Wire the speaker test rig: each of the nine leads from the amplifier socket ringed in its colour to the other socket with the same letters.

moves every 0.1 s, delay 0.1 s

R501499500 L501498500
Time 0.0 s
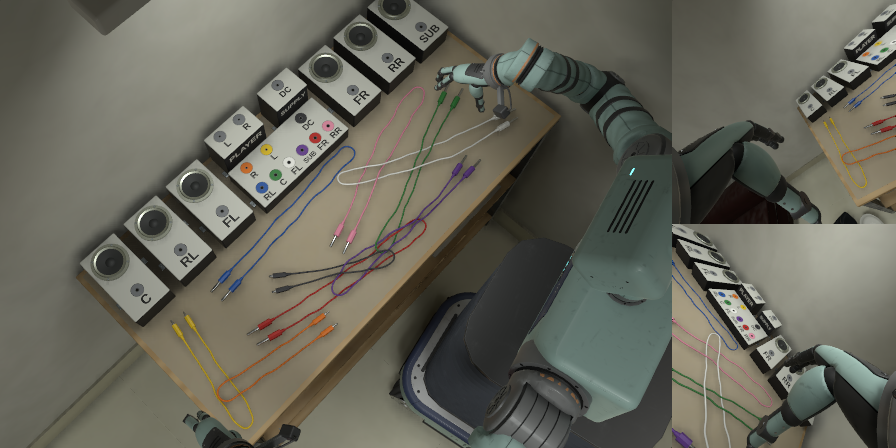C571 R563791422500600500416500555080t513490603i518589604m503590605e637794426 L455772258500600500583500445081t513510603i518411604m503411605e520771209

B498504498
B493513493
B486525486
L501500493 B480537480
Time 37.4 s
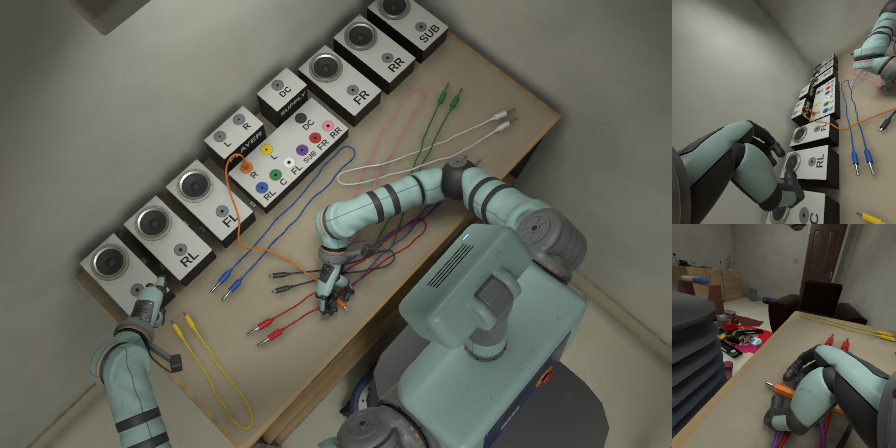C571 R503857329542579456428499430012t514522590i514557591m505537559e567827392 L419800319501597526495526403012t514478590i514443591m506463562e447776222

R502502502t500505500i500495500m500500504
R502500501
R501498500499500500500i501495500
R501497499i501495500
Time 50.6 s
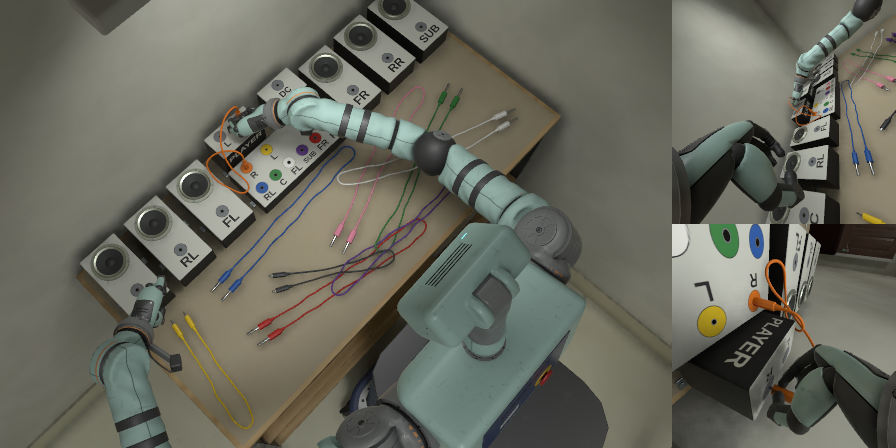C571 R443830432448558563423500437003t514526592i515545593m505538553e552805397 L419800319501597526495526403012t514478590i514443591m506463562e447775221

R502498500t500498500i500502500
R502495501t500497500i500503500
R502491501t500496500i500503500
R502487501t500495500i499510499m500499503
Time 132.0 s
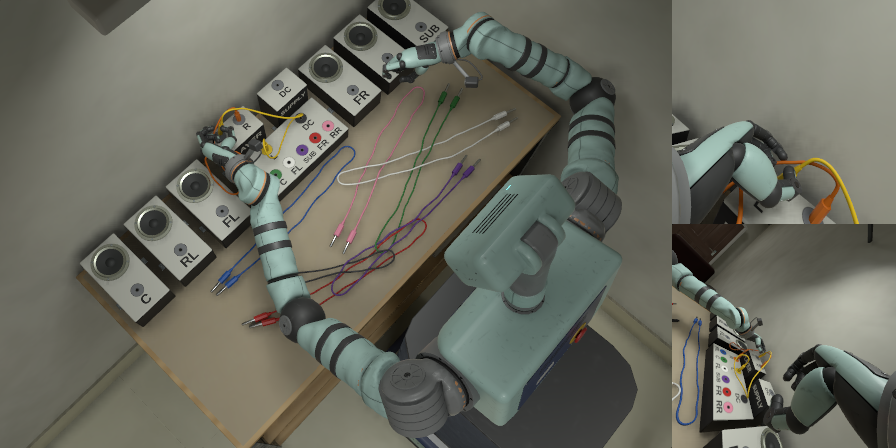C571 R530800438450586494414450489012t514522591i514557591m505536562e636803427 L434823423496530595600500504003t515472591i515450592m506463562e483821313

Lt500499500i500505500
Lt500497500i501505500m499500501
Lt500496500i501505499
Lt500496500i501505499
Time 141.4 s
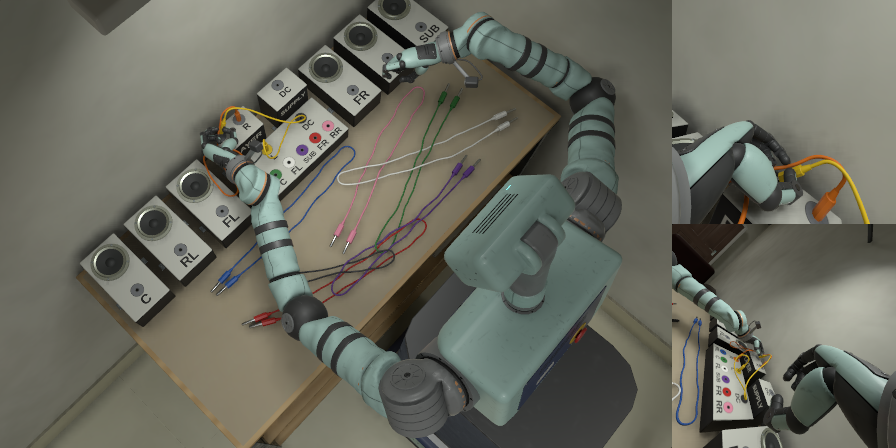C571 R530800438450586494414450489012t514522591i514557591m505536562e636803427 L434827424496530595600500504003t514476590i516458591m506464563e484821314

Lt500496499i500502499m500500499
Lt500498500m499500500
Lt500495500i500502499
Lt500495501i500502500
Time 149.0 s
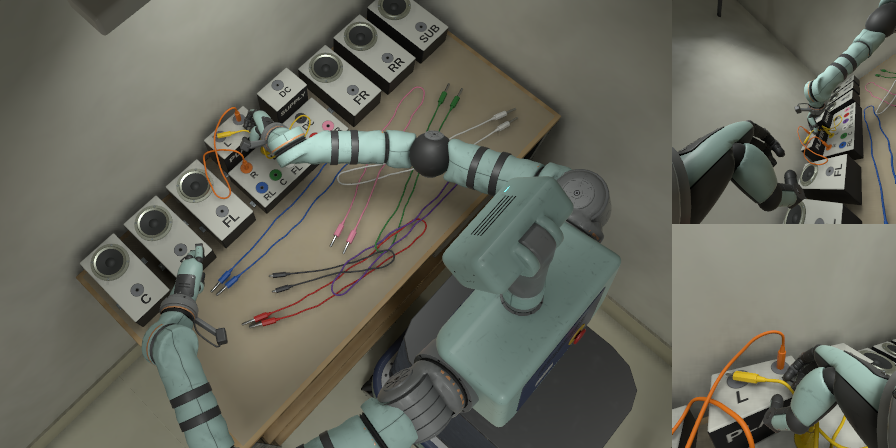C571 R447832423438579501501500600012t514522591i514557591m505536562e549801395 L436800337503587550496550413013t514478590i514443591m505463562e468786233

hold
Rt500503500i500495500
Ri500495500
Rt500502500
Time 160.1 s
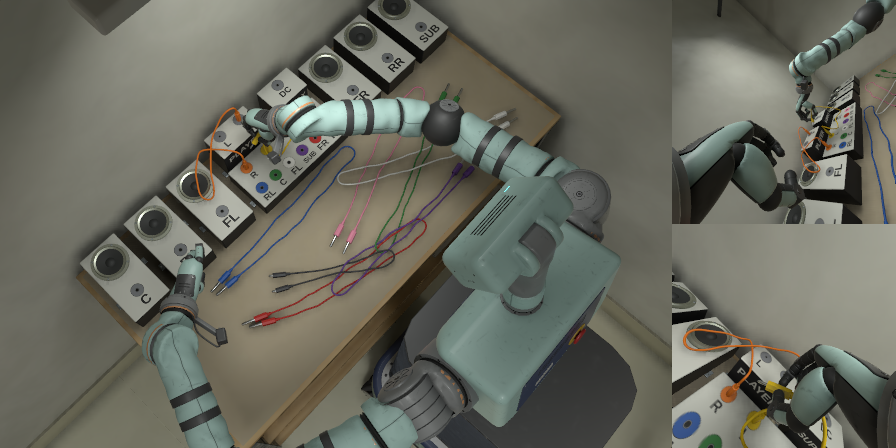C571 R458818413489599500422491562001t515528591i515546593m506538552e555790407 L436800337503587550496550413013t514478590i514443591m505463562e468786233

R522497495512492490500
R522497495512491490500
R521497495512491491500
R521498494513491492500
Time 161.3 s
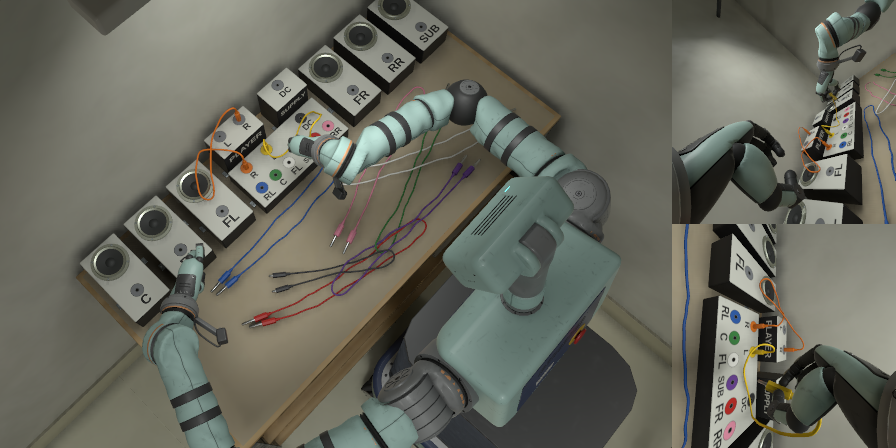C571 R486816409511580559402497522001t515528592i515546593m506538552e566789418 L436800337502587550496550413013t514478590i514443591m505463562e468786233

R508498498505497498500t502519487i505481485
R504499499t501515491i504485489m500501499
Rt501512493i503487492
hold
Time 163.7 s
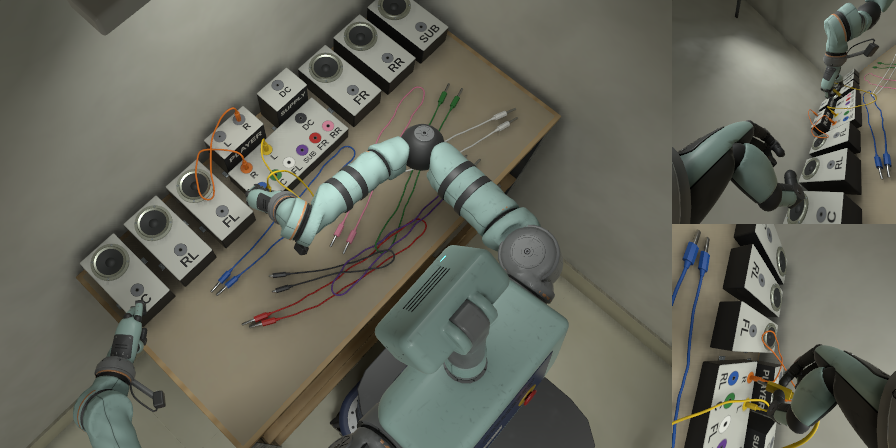C571 R464816382510575566401499516002t515528591i515546593m506538553e543789393 L411800310502587550496550413013t514478590i514443591m505463562e443786206

hold
R498498503501499500500
R495498509502499500500
R491499517503498499500
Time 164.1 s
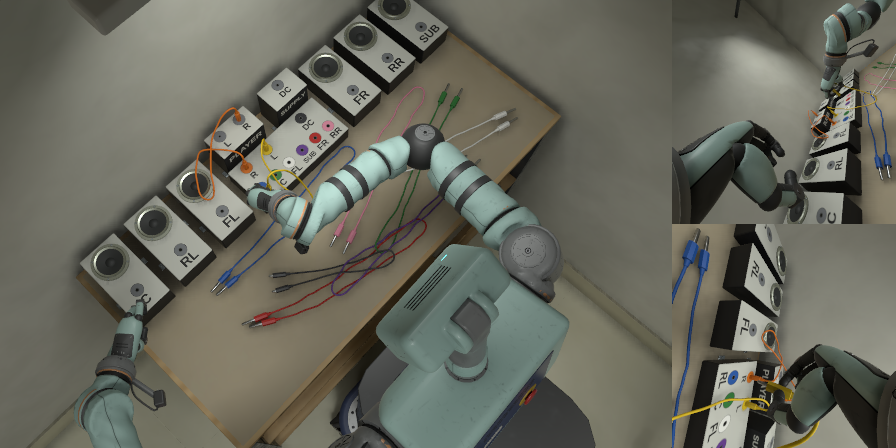C571 R464816383509575566401499516002t515528591i515546593m506538553e543789393 L411800310502587550496550413013t514478590i514443591m505463562e443786206

R486499523504497499500
R483499528505497500500t500513493i503486490
R481498530506496500500t501516491i504484488
R481498531506496499500t501518489i504482486
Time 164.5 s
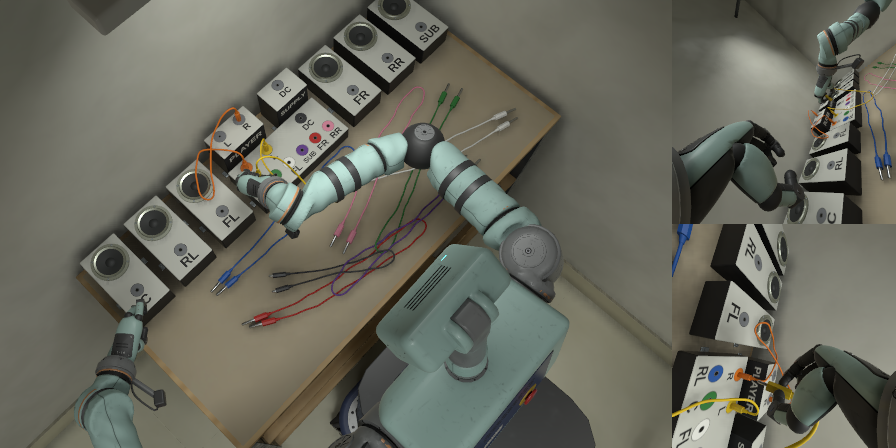C571 R457816392508570570401499512002t515528591i515546593m506538553e543788393 L411800310502587550496550413013t514478590i514443591m505463562e443786206

R481499531506496499500t502520488i505481485
R481499531507495500500t502522486i505479482
R481499531507495500500t502523484i505478480e491494494
R482500528506496500500e489495492
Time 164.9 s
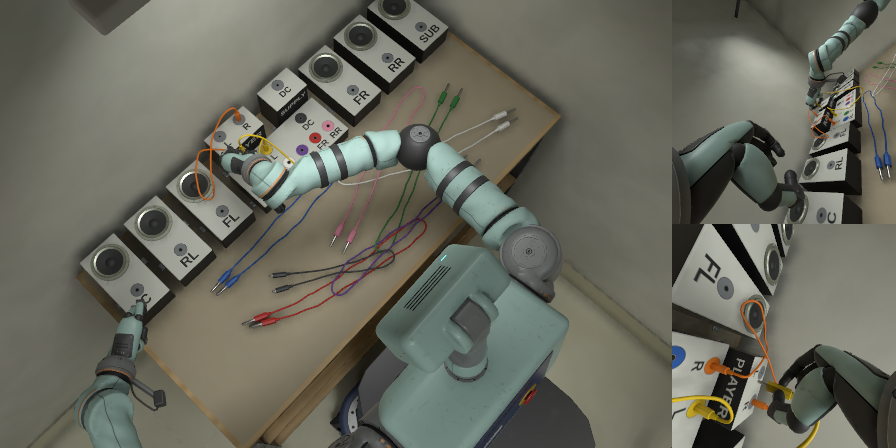C571 R448816406505563577400500506002t515528591i515546593m506538553e540787391 L411800310502587550496550413013t514478590i514443591m505463562e443786206

R483501525504497501500e488498490
R486505520503498501500
R490508514502498500500
R492509510
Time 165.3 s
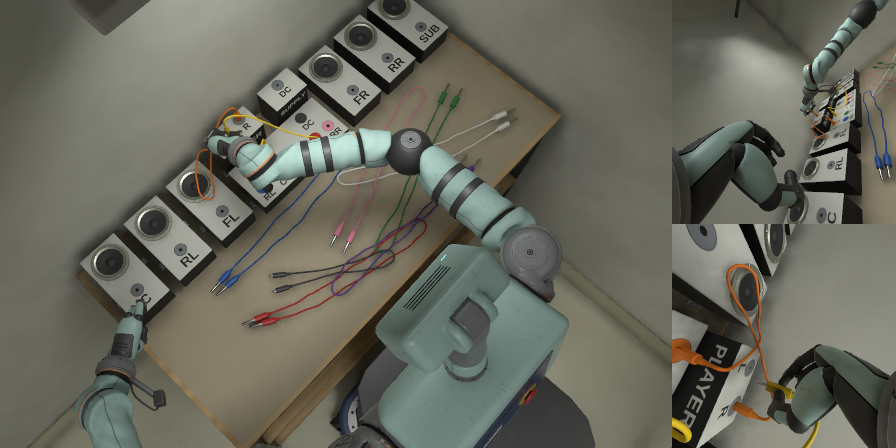C571 R440818418502558581400500502002t515528591i516547593m506538553e536785388 L411800310502587550496550413013t514478590i514443591m505463562e443786206

R493507509
R493505507500500501500t502521486i505479482
R494502506i505479483
R497500505t501517490i504483487m500500499
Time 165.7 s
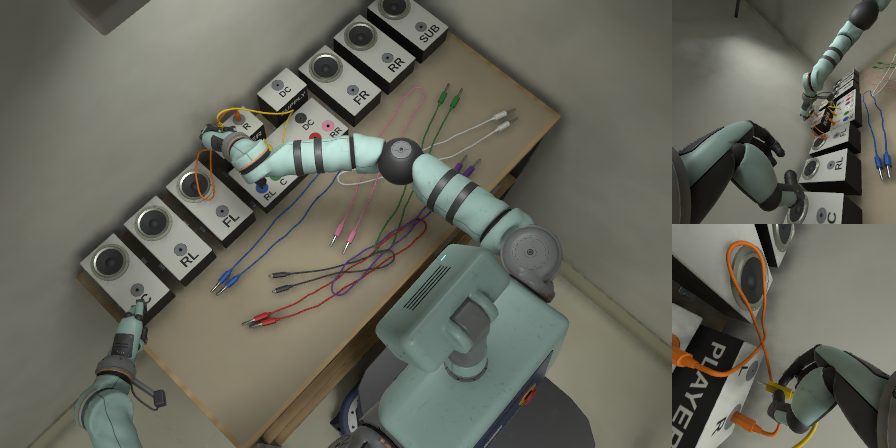C571 R435822422501558582400500501002t515528591i516547593m506538553e531787383 L411800310502587550496550413013t514478590i514443591m505463562e443786206

R499500502t500512493i503486490
R501499501i503487491
hold
hold
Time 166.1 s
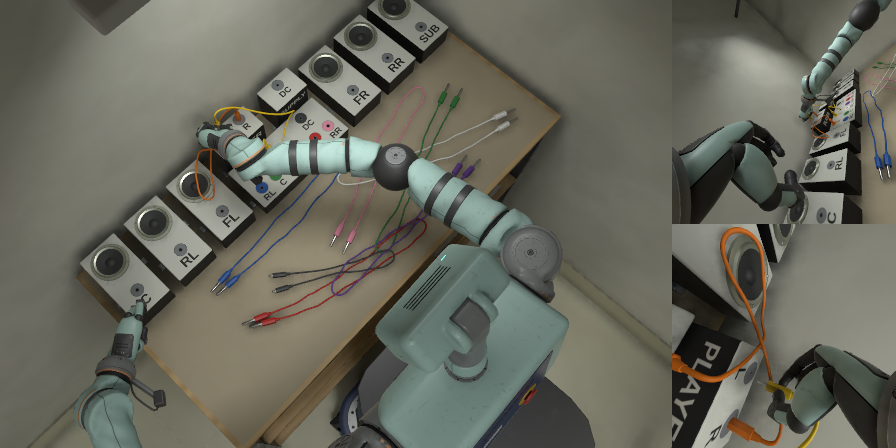C571 R434822424501557582400500501002t515528591i515546593m506538552e530787381 L411800310502587550496550413013t514478590i514443591m505463562e443786206

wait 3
R502498499
R501498499
hold
hold
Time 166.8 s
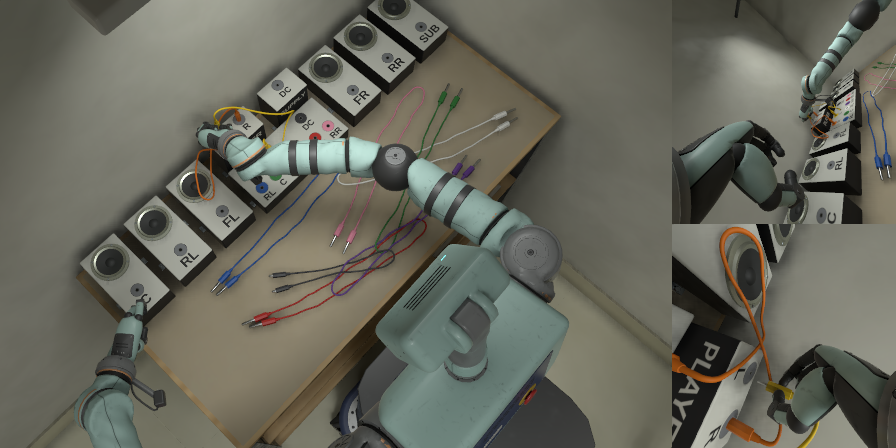C571 R433822424501557582400500501002t515528591i515546593m506538552e529787381 L411800310502587550496550413013t514478590i514443591m505463562e443786206

hold
R502500499501500501500
R501501498502500502500
R501503496502500503500
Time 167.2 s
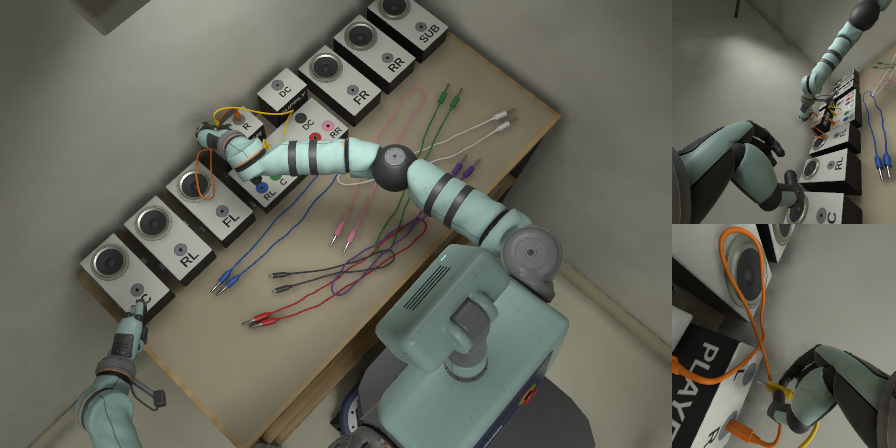C571 R433823424501557582400500501002t515528591i515546593m506538552e529787381 L411800310502587550496550413013t514478590i514443591m505463562e443786206

R501503496502500504500
R501503497
R501504498501500502500
R502504498
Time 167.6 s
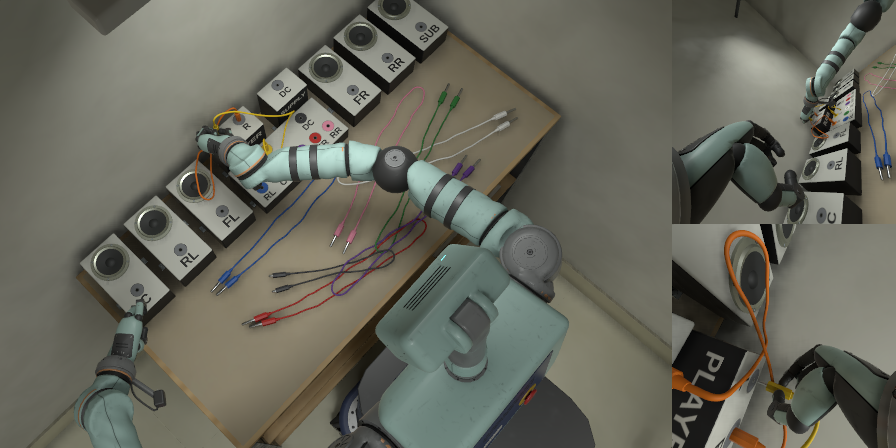C571 R432825422499555584400495501002t515528591i515546593m506538552e530789381 L411800310502587550496550413013t514478590i514443591m505463562e443786206

R502503499
Ri503486490m500500501
Rt502515492i504484488
Rt503513494i503487492
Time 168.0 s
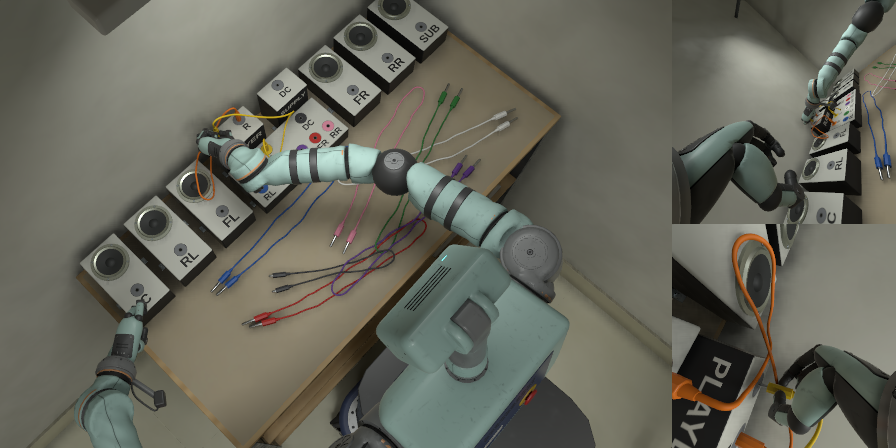C571 R432826422498554584400494501002t513528591i515546593m506538552e529790380 L411800310502587550496550413013t514478590i514443591m505463562e443786206

hold
hold
hold
hold
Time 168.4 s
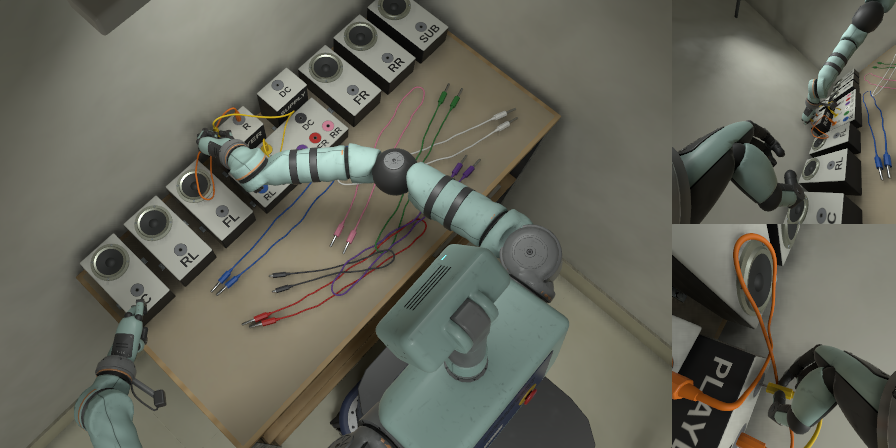C571 R432827422498554584400494501002t514527591i515546593m506538553e529790380 L411800310502587550496550413013t514478590i514443591m505463562e443786206

hold
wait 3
R502500500
R502501501
R503503501t503514493i503487491
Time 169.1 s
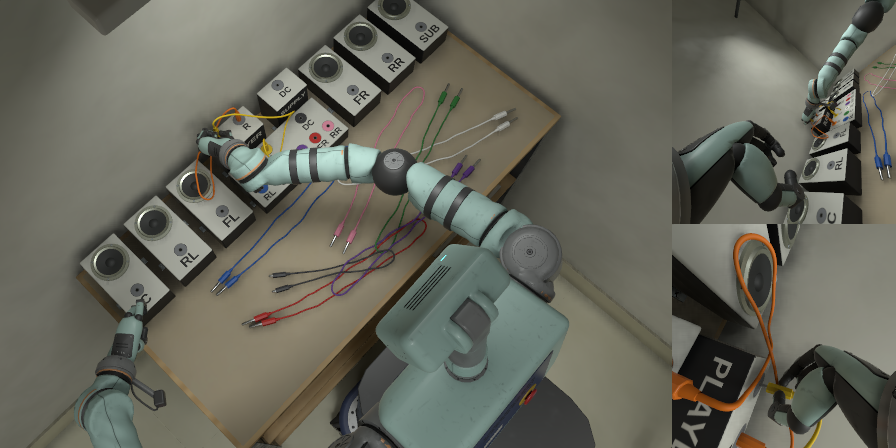C571 R432827422498554584400494501002t513527591i515546593m506538553e529790380 L411800310502587550496550413013t514478590i514443591m505463562e443786206

R503504501t503516491i504485489
R502503501t503518490i504483487
Rt504520488i505481485
Rt504522486i505479483
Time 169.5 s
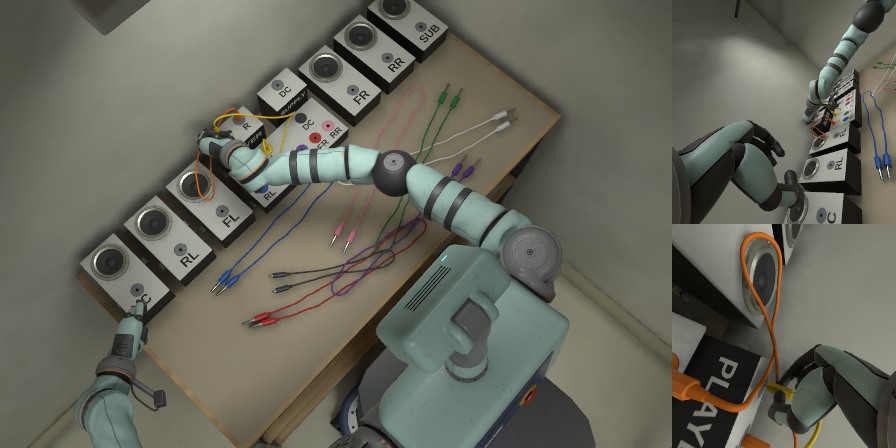C571 R433828423498554584400494501002t513528591i515546593m506538553e529791380 L411800310502587550496550413013t514478590i514443591m505463562e443786207

Rt505524484i506478480
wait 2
R501499500t504522486i505480483m500499501
Rt503513493i503490491m500499504
Rt501501498i500503497m500500506
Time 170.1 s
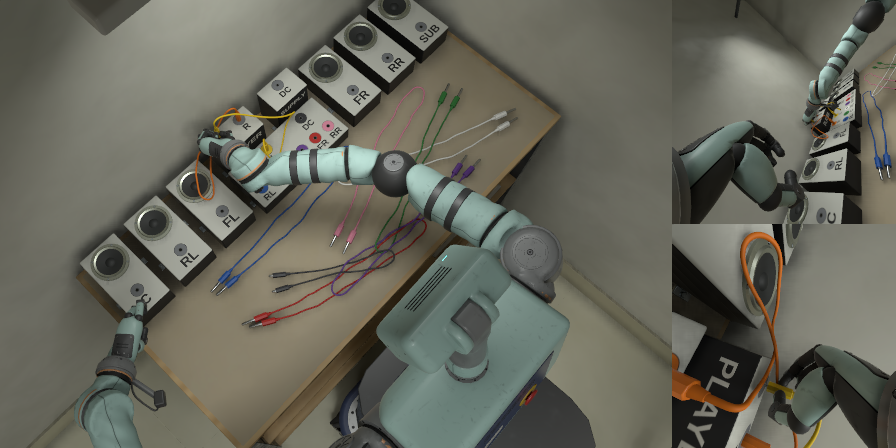C571 R432828423498554584400494501002t513528591i515546593m506538553e529791380 L411800310502587550496550413013t514478590i514443591m505463562e443786207

R501498500t501496499i499508498m500499508
R501496500i499509499
R502493500t501496501i499509500
R504490500i500503500
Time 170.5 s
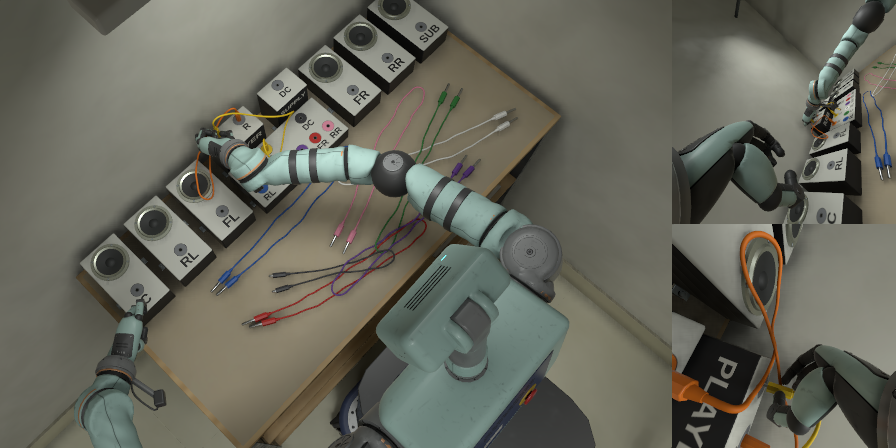C571 R432828423498554584400494501007t514525590i515552591m506537561e529791379 L411800310502587550496550413013t514478590i514443591m505463562e443786207

R505488501m500500501
R505489502t500501500i500498500
R504492501t500501500
R503495500
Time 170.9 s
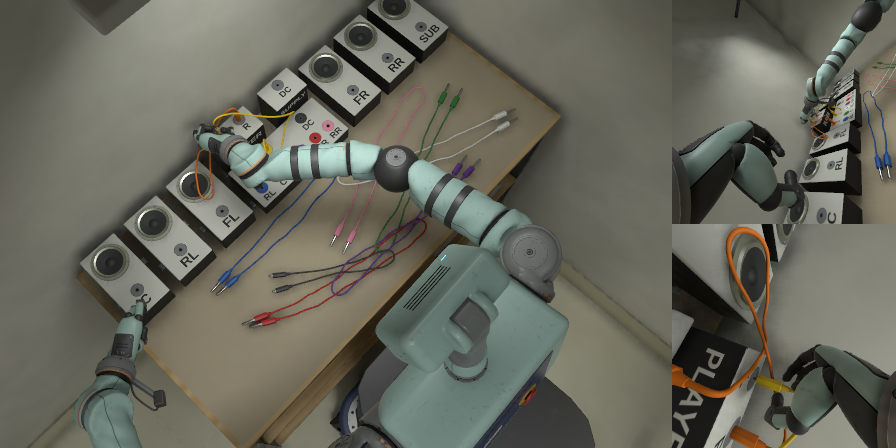C571 R433824423498554584400494501010t515524591i515555591m506536562e530789381 L411800310502587550496550413013t514478590i514443591m505463562e443786206

hold
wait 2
Rt500504500i501496501
hold
Ri501495500
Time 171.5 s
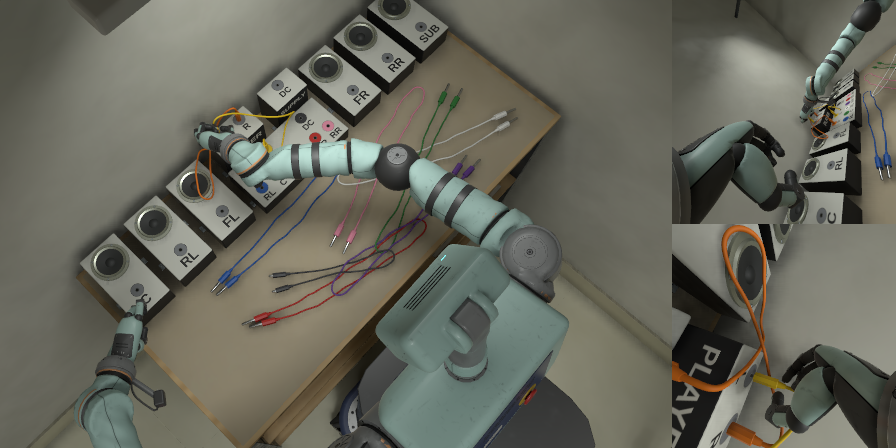C571 R433823423498554584400494501006t515526591i515553592m506536562e531789382 L411800310502587550496550413013t514478590i514443591m505463562e443786206

Ri500495500
Rt500501500i500495500
Rt500501500i500495500
Rt500503500i501495500
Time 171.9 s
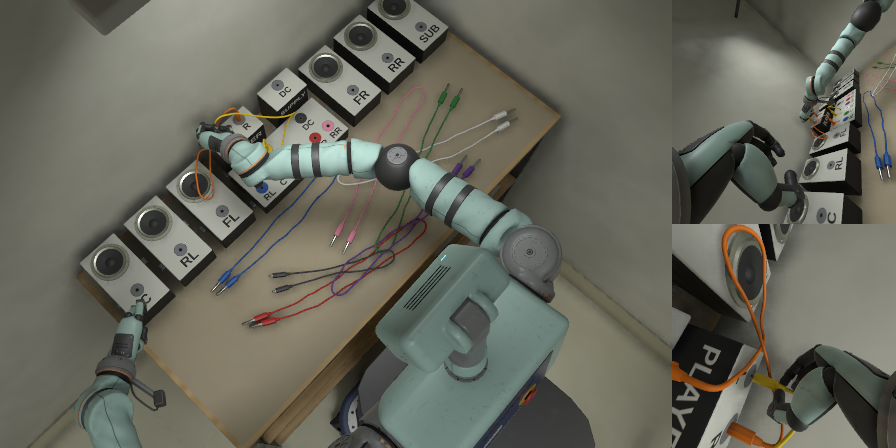C571 R433823423498554584400494501001t515529591i515547592m506536562e531789382 L411800310502587550496550413013t514478590i514443591m505463562e443786206

Rt500501500i500499500
Rt500503498i501496497m500500499
Rt501507496i502493495m500500497
Rt501504497i501495497
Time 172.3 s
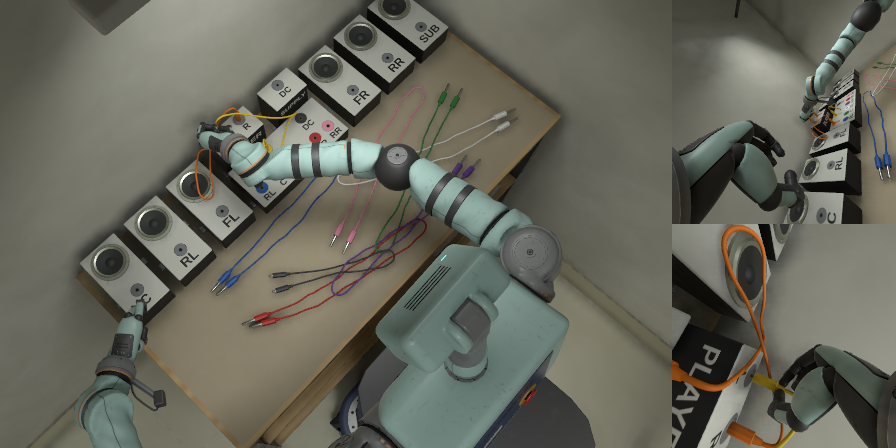C571 R433823423498554584400494501000t515529591i516546592m506537562e531789382 L411800310502587550496550413013t514478590i514443591m505463562e443786206

Rt501505498i501495498m500500497
Rt500506497i500494497m500500497
Rt500505498i500495498
Rt500506497i500494497m500500497
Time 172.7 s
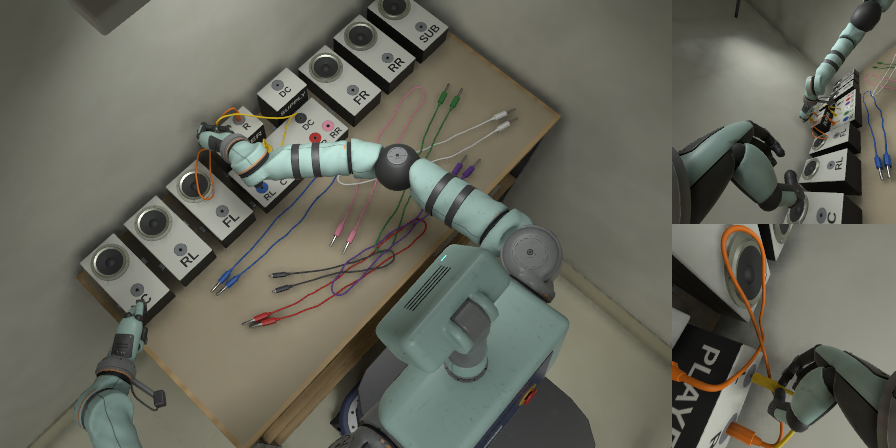C571 R433823423498554584400494501000t515530590i517545592m506537558e531789382 L411800310502587550496550413013t514478590i514443591m505463562e443786206

R501500500t501510495i501490494
R500502501t502512494i503489493m500500497
R501505501t502515492i503486491
R501508500t502517490i503484489
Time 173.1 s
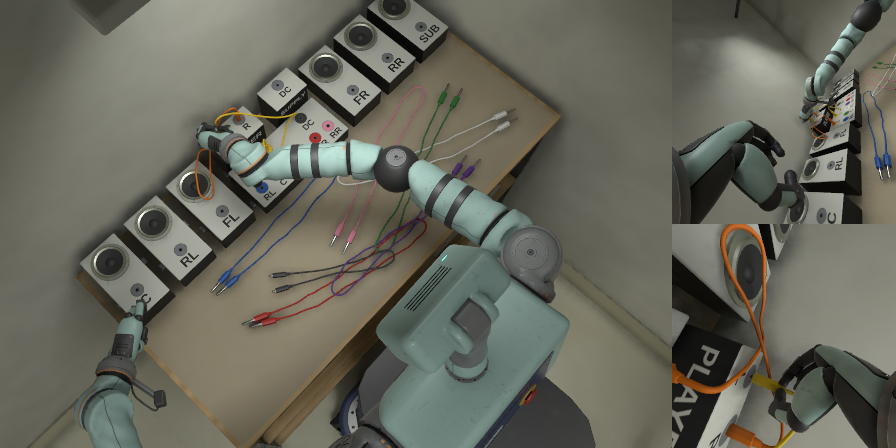C571 R433823424498554584400494501000t514530590i516544591m506537555e530789381 L411800310502587550496550413013t514478590i514443591m505463562e443786206

R501509501t503519488i504483487m500501498
R502509502t504521485i505481484
R502510502t504523483i505479482
hold
